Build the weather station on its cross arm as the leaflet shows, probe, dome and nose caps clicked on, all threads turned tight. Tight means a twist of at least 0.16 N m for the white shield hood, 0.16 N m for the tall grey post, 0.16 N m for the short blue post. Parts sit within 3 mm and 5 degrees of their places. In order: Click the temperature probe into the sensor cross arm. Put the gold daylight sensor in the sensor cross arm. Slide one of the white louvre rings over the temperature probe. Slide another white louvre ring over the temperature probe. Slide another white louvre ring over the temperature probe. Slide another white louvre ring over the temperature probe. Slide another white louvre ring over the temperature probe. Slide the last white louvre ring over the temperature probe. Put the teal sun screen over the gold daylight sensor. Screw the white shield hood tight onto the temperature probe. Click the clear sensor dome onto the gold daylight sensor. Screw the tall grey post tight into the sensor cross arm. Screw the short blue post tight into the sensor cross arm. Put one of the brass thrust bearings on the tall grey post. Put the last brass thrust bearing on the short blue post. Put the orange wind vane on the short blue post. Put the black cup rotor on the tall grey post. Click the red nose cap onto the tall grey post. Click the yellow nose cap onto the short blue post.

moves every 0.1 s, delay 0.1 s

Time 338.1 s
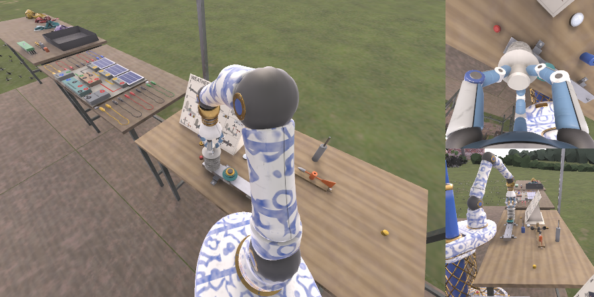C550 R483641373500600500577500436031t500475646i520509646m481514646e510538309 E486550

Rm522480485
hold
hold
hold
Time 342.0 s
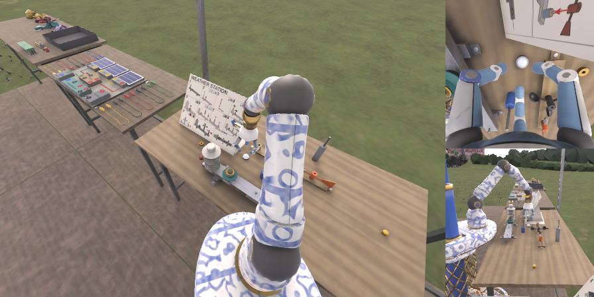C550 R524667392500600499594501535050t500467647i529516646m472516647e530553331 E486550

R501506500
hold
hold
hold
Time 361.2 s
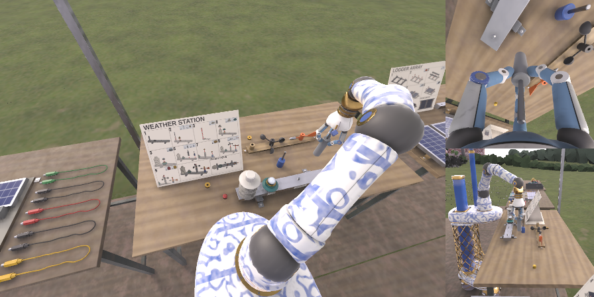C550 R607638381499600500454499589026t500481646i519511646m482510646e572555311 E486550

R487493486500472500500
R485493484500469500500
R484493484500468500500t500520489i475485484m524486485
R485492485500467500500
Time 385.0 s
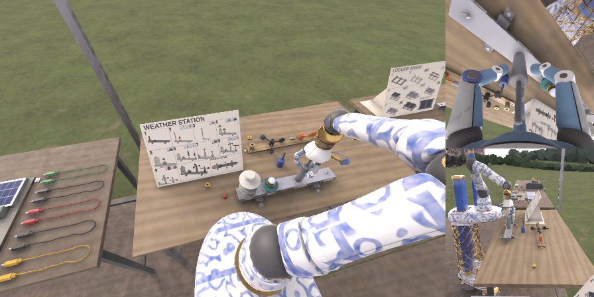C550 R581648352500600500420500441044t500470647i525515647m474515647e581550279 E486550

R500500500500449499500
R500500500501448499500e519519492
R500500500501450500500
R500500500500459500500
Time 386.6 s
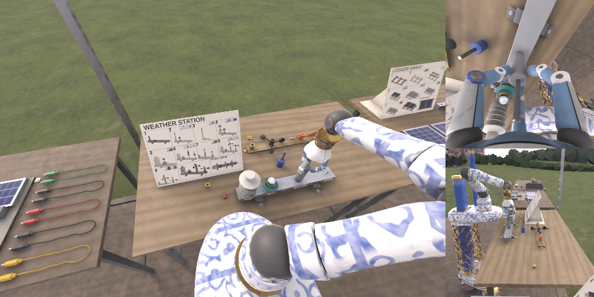C550 R581648352500600500510500400031t500476647i519511647m479512647e593563274 E486550

R500500499500502500500t500499500i495497500m504497500
R500500499500505500500i500500499m504497500
R500500500500514500500t500507498i493496497m505497498
R500500501500524500500t500516494i483491491m515492492
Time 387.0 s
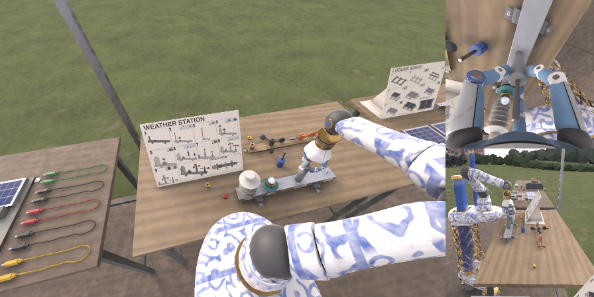C550 R581648352500600500499500400029t500475647i518510647m482511647e592562275 E486550

R500500500500537500500t500518492i480489488m518489489
R500500500499548501500i481489489
R500499500499552501500t500517493i480489488m518487489
R501499500499553500500t500519492i478487487m520486487e483482506
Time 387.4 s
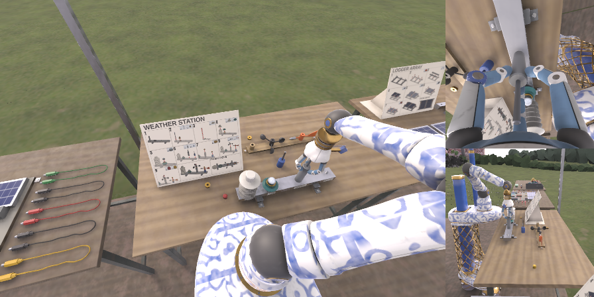C550 R581649352500600500438500422026t500477646i516509646m483511646e586554277 E486550

R501499500499554500500t500520490i476486484m523484484
R501499500499554500500t500521490i475485483m524483483
R501499500499554500500
R502499499500554500500i475484483e481486507
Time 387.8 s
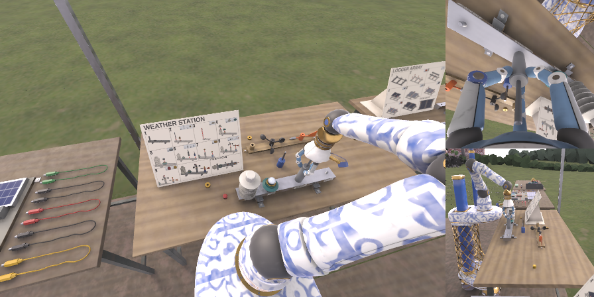C550 R581649352500600500400500491025t500478646i516510646m483512646e577547281 E486550

R502499499500554500500
R502499499499553500500
R502500499499553501500
R502500499499554501500e485492508
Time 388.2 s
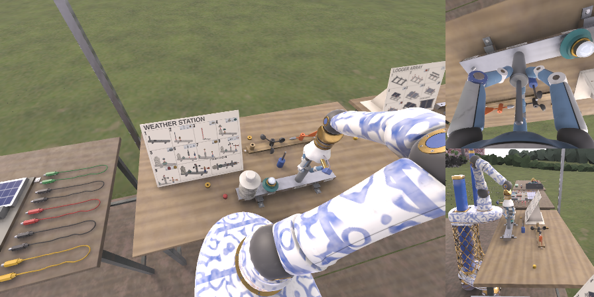C550 R581649352500600500425500566025t500479646i516510646m483512646e569542285 E486550

R502500498499554500500t500519490m523481483
R502500498499554500500
R502500498499554500500e488495507
R502500497499554500500
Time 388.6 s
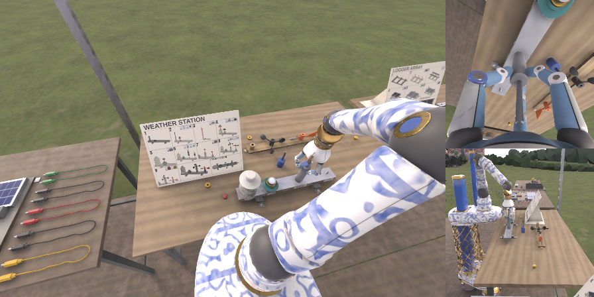C551 R581649352500600501497500600025t500479646i517510646m483512646e563539288 E486550

R502500497499554501500
R502500497499554501500
R502500497499553500500i473485483m521480484
R501500496499553500500e491497505
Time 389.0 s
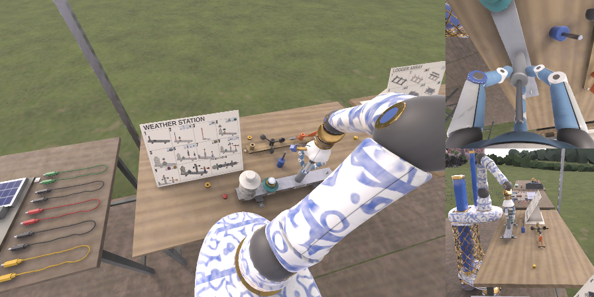C551 R581649352500600501570500571025t500478646i517509646m484512645e557537292 E486550

R501500496499554500500e493498504
R501500496499554500500
R500500496499554500500
R500500497499553500500
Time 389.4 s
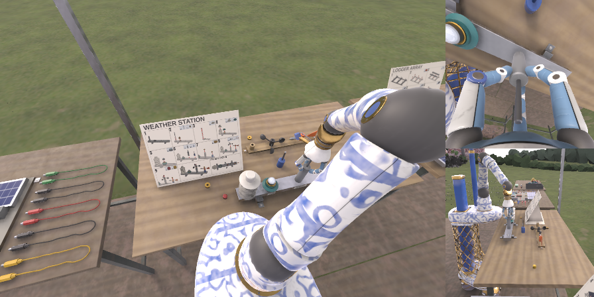C551 R581649352500600501600500497025t500477646i517509646m484511645e554536294 E486550

R500500497499553501500
R500500497499554501500i473487483m520481485e494499504
R499500498499554500500
R499500498499552500500
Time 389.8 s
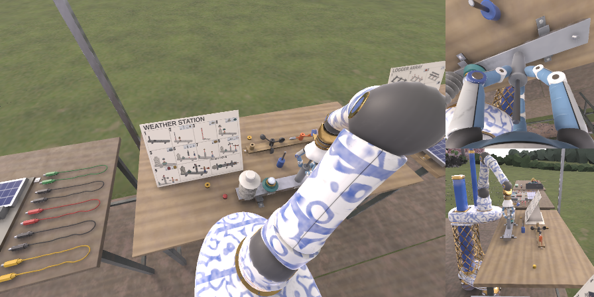C550 R581649352500600501567501426025t500476646i517508646m484511645e550536296 E486550

R500500498499544500500
R500500499499533500500i472490483m519480485
R500500500500495500500
Ri470494483m515477485
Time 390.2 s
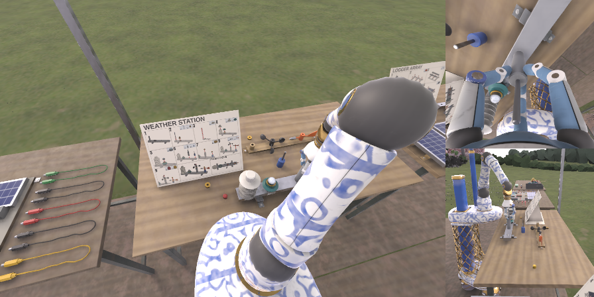C550 R581649352500600501537501407025t500477646i518506646m485512645e548535298 E486550

hold
hold
Rt501522489i473492484m519478484
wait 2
R499500499500501500500
R499500499500507500500t501522490m518477484
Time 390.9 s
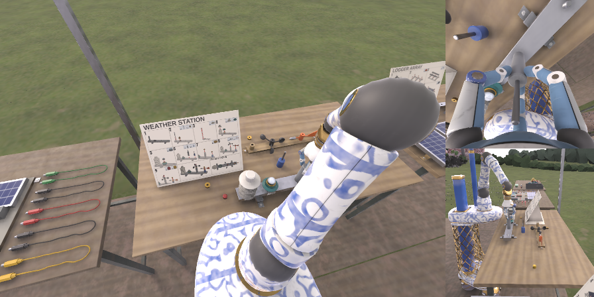C550 R581649352500600501542501409025t500477646i516507646m483511645e548536297 E486550

R499500500500513500500
R499500500500516500500
R500500500500497500500t501522490i471494484m516475485
R500500500500491500500
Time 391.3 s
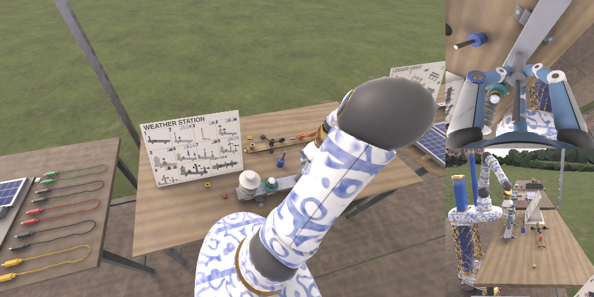C550 R581649352500600501534501406025t500476646i517506646m485512645e548535298 E486550

Rt501522490i470496484m515474485
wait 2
Rt501517492i479492489m515481488
Rt500506498i492499497m505493497
Rt500499500i500501500m499500500
R500500500t500499500i501501500m499500500
R500500500t500498500i501501500m498500500
R500498500t500498500i501501500m498500500
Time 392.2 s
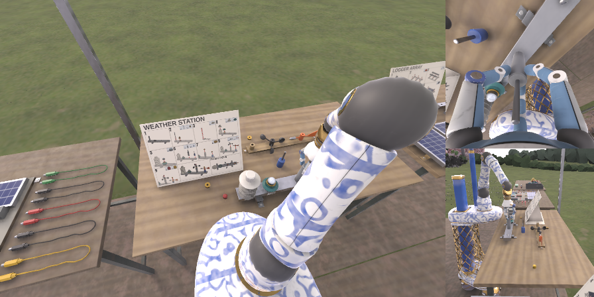C550 R581649352500600501537501407030t500474647i519507646m483513646e548535298 E486550

R500489500t500495500i505505500m494502500
R499480503500499500500t500494500i508508500m492503501
R493478514500492500500t500497500
R487483528499485500500i504504500
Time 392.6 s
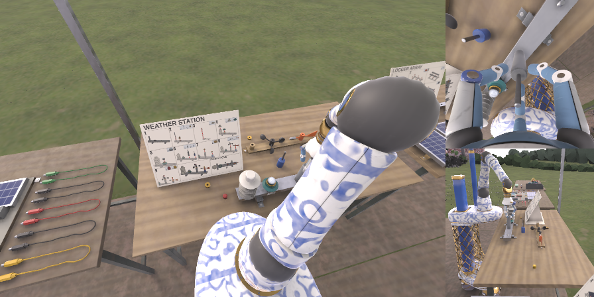C550 R580642355500600501541501409044t500468647i526514646m476515646e546534296 E486550

R483497537499480500500
R481509541499477500500m499500500
R481515540500478500500m499500500
R483517536500480501500e512517526
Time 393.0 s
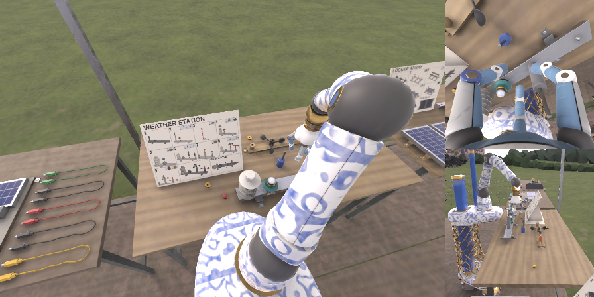C550 R572644371500600499568499426046t500469647i527515646m474516647e548539307 E486550

R487514527500484501500e510514520
R492509518501490500500e505509513
R495504509501495500500
hold
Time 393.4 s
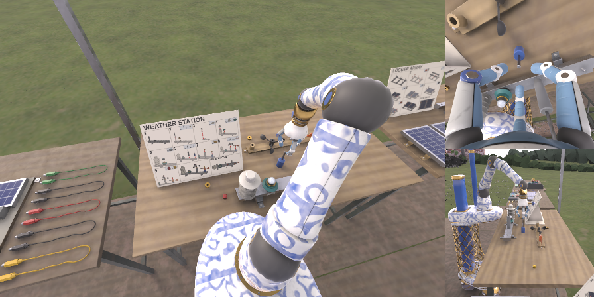C550 R567648380500600499579499439046t500469647i527515646m473516647e551544313 E486550

R501500500501500500500
hold
R500500500
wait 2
R500507500
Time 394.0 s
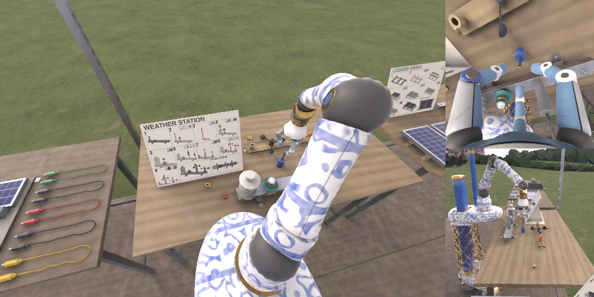C550 R567648380500600500579500439046t500469647i527515646m473516647e551544313 E486550

R501515500
R501522499
R500527499
R499530500
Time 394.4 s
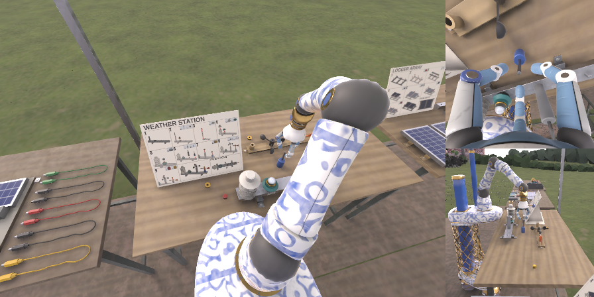C550 R568656380500600500579500439046t500469647i527515646m473516647e553547317 E486550

R500531500
R500530499
R500527499
R500520500e505510507
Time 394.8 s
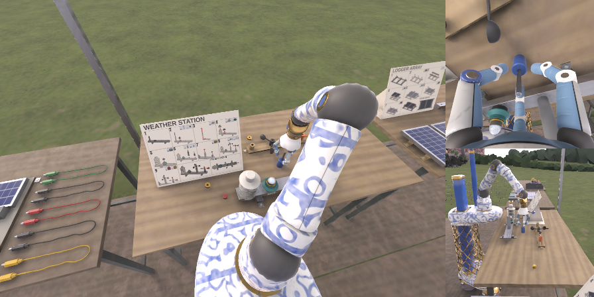C550 R568669380499600499579500439046t500469647i527515646m473516647e555553323 E486550

R500514500e504507504
R500507499e502503502
hold
hold
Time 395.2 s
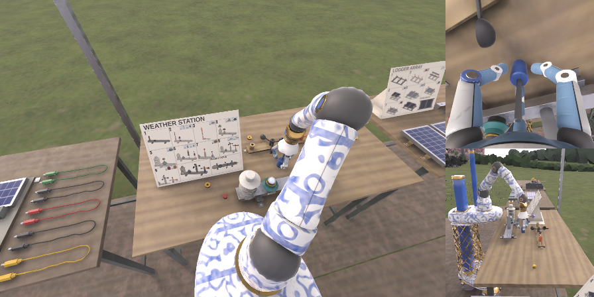C550 R568674380500600500579500439046t500469647i527515646m473516647e556555324 E486550

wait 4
Rt500505500i496498500m504497500
hold
Rt500505500i496498500m504497500
Rt500505500i496498500m505497500
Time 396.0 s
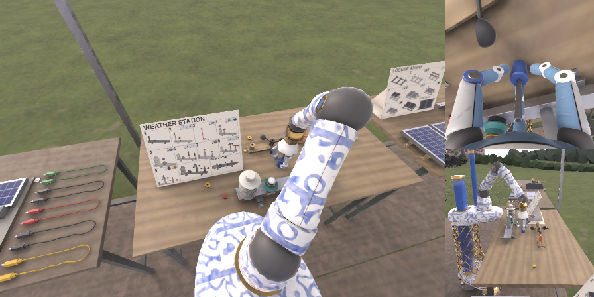C550 R568674380500600500579500439038t500473647i524513646m476513647e556555324 E486550

Rt500505500i496498500m505497500
Rt500505500i496498500m505497500
R500500500500500499500t500505500i496498500m505497500
Rt500501500i499500500m502499500
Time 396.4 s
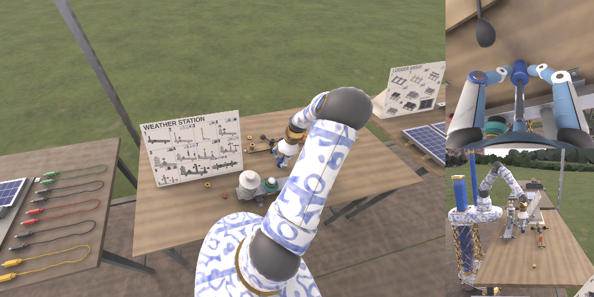C550 R568674380500600500579500439029t500478647i520512647m481511647e556554324 E486550

Rt500508496i490494495m511494494
Rt500516492i480488489m521488488
Rt500522488i473485483m527484482
Rt500518491i476487486m523486486
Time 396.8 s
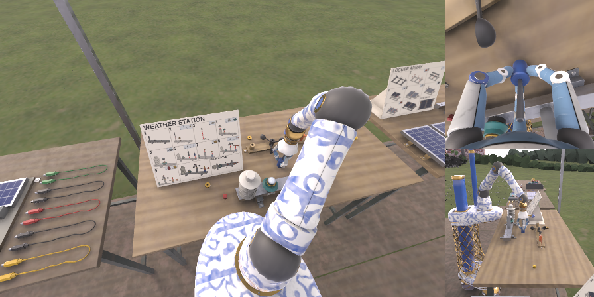C550 R568674380500600500579499439026t500480646i519511646m483511647e556555324 E486550

R501492500500499500500t500514493i481490490m518489489
R503479499500496500500t500514494
R509470496500488500500
R518467493500477501500t500515493i480489489m520488488
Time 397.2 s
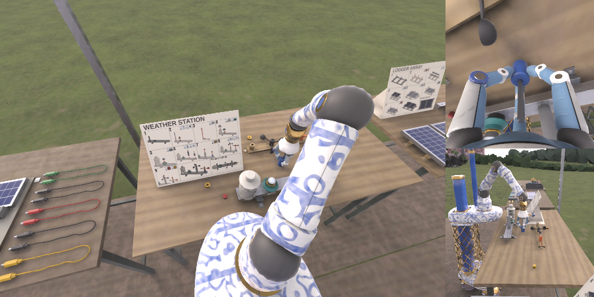C550 R569668379501600500582499443026t500480646i519511646m482510646e555551320 E486550

R524470491500469501500t500517492i478488487m522487487
R526476490500467500500t500519490i475487485m524485484e517494479
R526481490500467500500t500520490i474486484m526485483
R527484490500467500500
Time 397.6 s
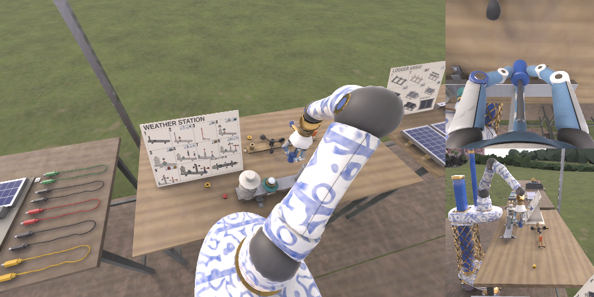C550 R579656375501600500599499485025t500480646i519511646m482510646e562548311 E486550

R527486490500467500500
R526488490500467500500
R526489490500466500500
R526490490500466500500
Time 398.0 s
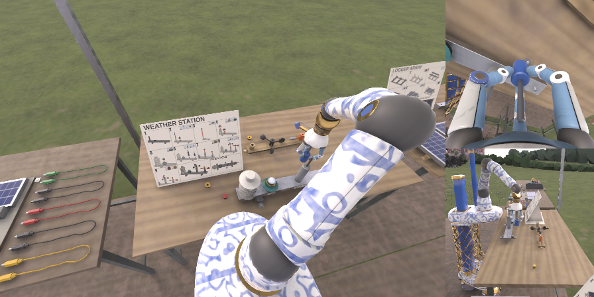C550 R591651371500600500594499535025t500480646i519511646m482510646e568548304 E486550

R525491490500467500500e517505486
R526493490500467500500
R526494490500467500500
R525495490500467500500
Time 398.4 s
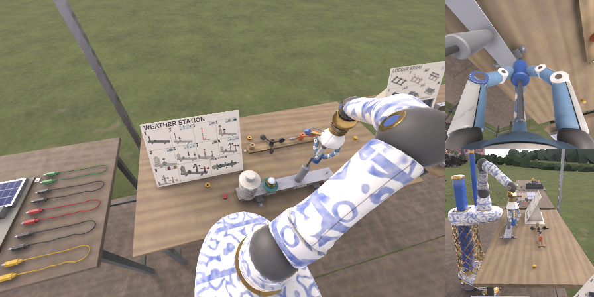C550 R602647367500600500565500576025t500480646i519511646m482510646e575550299 E486550

R525496491500468500500
R524498491500470500500
R519500492500475499500
R512500495500484499500
